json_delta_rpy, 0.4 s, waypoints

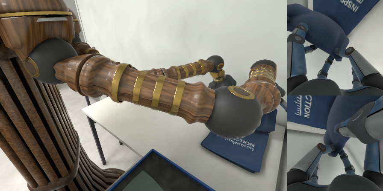R 961 -323 249, 55 7 -83, 83 8 56, 2, tips 0 -5 177, 115 0 177, 6 17 178, -116 0 177. L 879 -157 248, 55 7 -83, -82 -16 -56, 4, tips 0 8 177, 116 0 177, -5 -16 180, -115 0 177. Base. Camera 188 -692 694, 28 84 -47, 93 -35 -8

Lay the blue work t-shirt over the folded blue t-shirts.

{"right": {"position": {"x": -98.9, "y": -48.4, "z": -104.9}, "rotation": {"roll": 0.7, "pitch": 5.7, "yaw": -1.2}, "grip": 0.00, "thumb": {"thumb_x": 0.0, "thumb_y": 19.2, "thumb_z": -13.3}, "index": {"index_x": 0.3, "index_y": 0.0, "index_z": 0.4}, "middle": {"middle_x": -6.0, "middle_y": -30.7, "middle_z": -21.4}, "ring": {"ring_x": -0.8, "ring_y": 0.0, "ring_z": 0.2}}, "left": {"position": {"x": -99.3, "y": -46.8, "z": -104.6}, "rotation": {"roll": 0.0, "pitch": 5.3, "yaw": 0.5}, "grip": 0.00, "thumb": {"thumb_x": 0.0, "thumb_y": -19.8, "thumb_z": -13.5}, "index": {"index_x": 0.6, "index_y": 0.0, "index_z": -0.6}, "middle": {"middle_x": 4.2, "middle_y": 35.0, "middle_z": -24.5}, "ring": {"ring_x": -0.6, "ring_y": 0.0, "ring_z": -0.1}}}
